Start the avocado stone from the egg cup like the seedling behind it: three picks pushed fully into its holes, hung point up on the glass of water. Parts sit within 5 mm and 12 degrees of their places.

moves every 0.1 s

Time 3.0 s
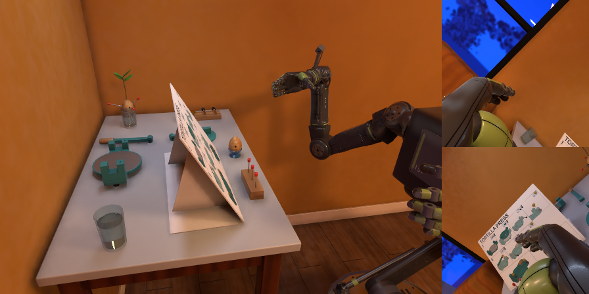C528 R562573489482505402402499518096t515488623i521606624m504606625r487607622l472604602e607646519 L575564338420506559560511580096t515512623i521394624m504394625r487393622l472396602e641636305

R501499500 L501499500
hold
Li501500500r500511501l500502501
Li502500500m501500500r500542494l502524507
Lm502500500r502564467l506554496
Lr503553448l507562468
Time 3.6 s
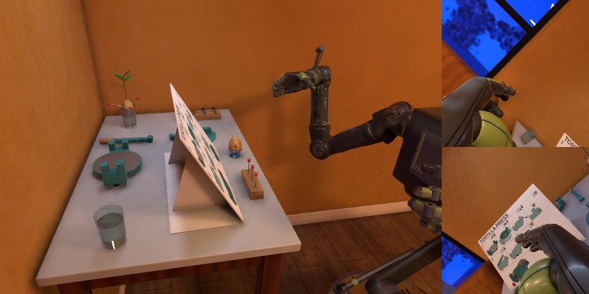C528 R562573489482505402402499518096t515488623i521606624m504606625r487607622l472604602e607646519 L575564338420506559560512580096t515512623i523395624m505394625r488435615l474421609e641636305

Li501500500r502525453l504539454
Lr501504475l501512464
Ll501500483
Lr500500497l501500495
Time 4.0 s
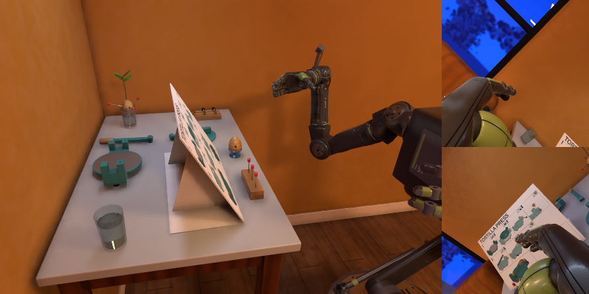C528 R562573489482505402402499518096t515488623i521606624m504606625r487607622l472604602e607646519 L575564338420506559560512580096t515512623i524395624m506394625r490460568l478461563e641636305

Ll501500496
Ri501500500r500489501l500498501 Ll500500498
Ri502500500m501500500r500458494l502476507
Rm502500500r502436467l506446496
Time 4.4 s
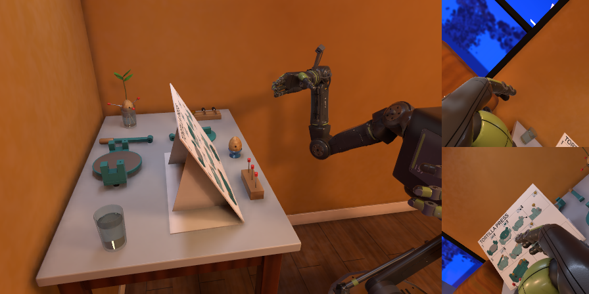C528 R562573489482505402402499518096t515488623i522605624m504606625r487592623l472599605e607646519 L575564338420506559560512580096t515512623i524395624m506394625r490460566l479461560e641636305

Rm502500500r503447447l507438468
Ri501500500r502476454l504461454
Rr501496475l502487462
Rl500501484
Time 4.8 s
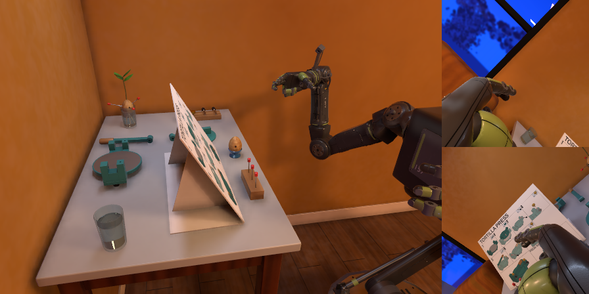C528 R562573489482505402402499518096t515488623i524605624m506606625r490540570l478539566e607646519 L575564338420506559560512580096t515512623i524395624m506394625r490460566l478461560e641636305

Rr500500498l501500495
Rr500500498 B504500495
Rl500500498 B511501483
R498500499 B518502473
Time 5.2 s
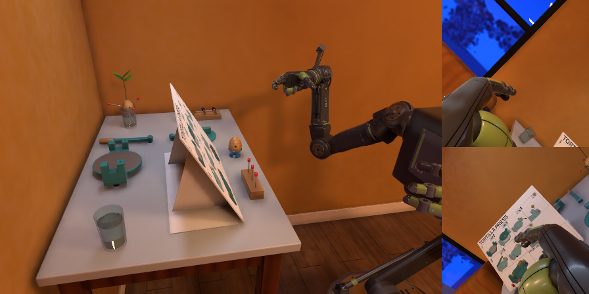C528 R562572491480505402402498520096t515488623i524605624m506606625r490540567l479539561e608646520 L573564340421506561561512578096t515512623i524395624m506394625r490460566l478461560e636636305

Rl500500499 B517502475
B509501487
hold
L507497501 B500500499
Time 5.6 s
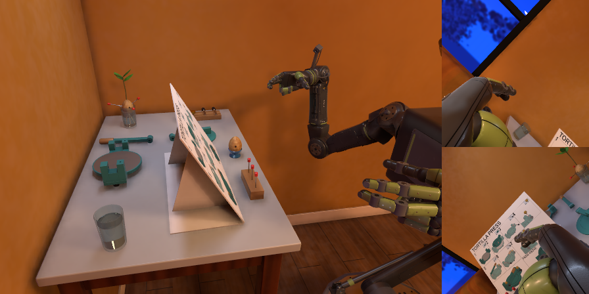C528 R559573494476505403403499524096t515488623i524605624m506606625r490540566l478539560e608646522 L562565343424506565565511575096t515512623i524395624m506394625r490460566l478461560e626636306

B501500497
B503501495
B505501494
B506501492
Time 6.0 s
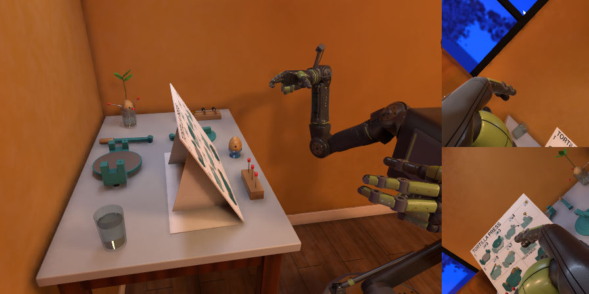C528 R560573495474505404403499526096t515488623i524605624m506606625r490540566l478539560e608646522 L561564344425506566566512574096t515512623i524395624m506394625r490460566l478461560e624636306

B506500491
B506500490
B507501489
B508501488
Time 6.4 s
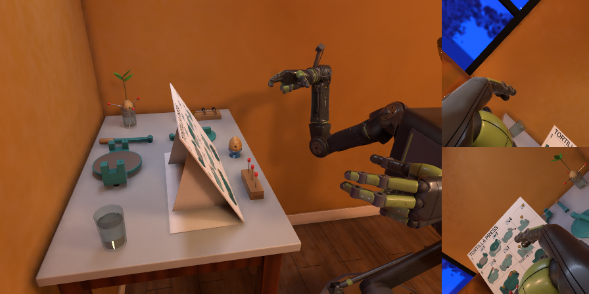C528 R560573498471505404404499529096t515488623i524605624m506606625r490540566l478539560e608646523 L556564347427506568568512572096t515512623i524395624m506394625r490460566l478461560e618636307

B509501487
B509501487
B510501486
B510501485
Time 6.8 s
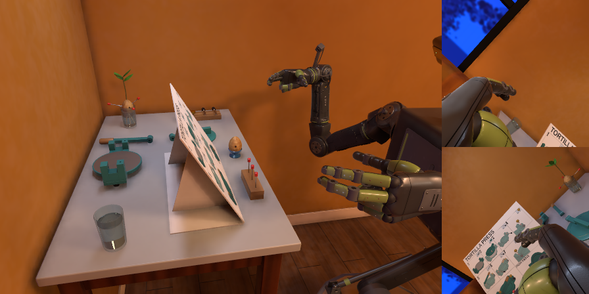C528 R559573501468505406405499532096t515488623i524605624m506606625r490540566l478539560e609646524 L549564350430506571571512570096t515512623i524395624m506394625r490460566l478461560e609636308

B510501484
B510501484
B511502484
B511502484
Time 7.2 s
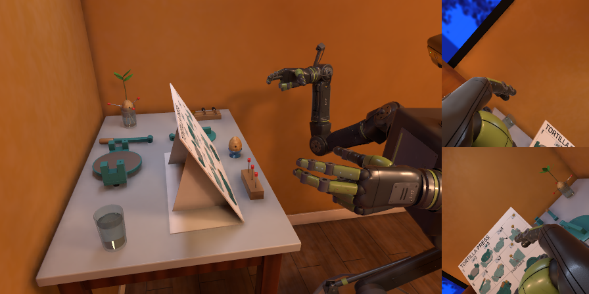C528 R559573505463505407407499537096t515488623i524605624m506606625r490540566l478539560e609646526 L542564355433506574574512566096t515512623i524395624m506394625r490460566l478461560e599636309

B511501484
B511501484
B511501484
B510501485
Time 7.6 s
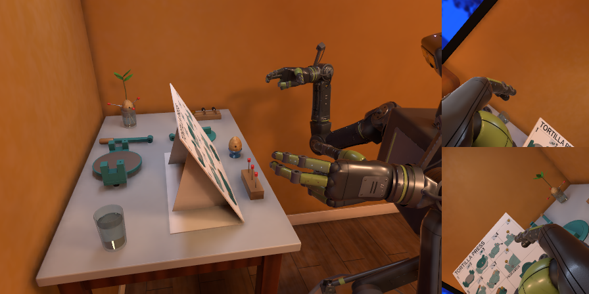C528 R558573509458505409409499542096t515488623i524605624m506606625r490540566l478539560e610646528 L534564360437506577577512562096t515512623i524395624m506394625r490460566l478461560e589636312

B509501485
R501499500 B509501486
B509501486
B509501487
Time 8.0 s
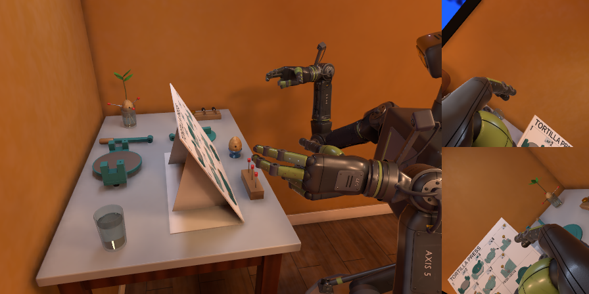C528 R558573513455505411411499545096t515488623i524605624m506606625r490540566l478539560e610646529 L527564365440506580580512559096t515512623i524395624m506394625r490460566l478461560e581636314

B508501488
B507501490
B506501491
B506501492
